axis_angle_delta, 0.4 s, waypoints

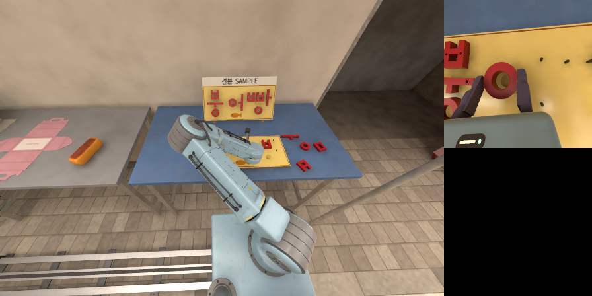R 548 40 858, 76 11 -64, 14 -99 0, 55. Camera 15 181 1515, 62 -3 -78, -6 -100 0

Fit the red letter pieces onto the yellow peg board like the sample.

position: 0.0 0.0 -0.6; rotation: 0.43 -0.44 0.79 0.1; gripper: 4.5
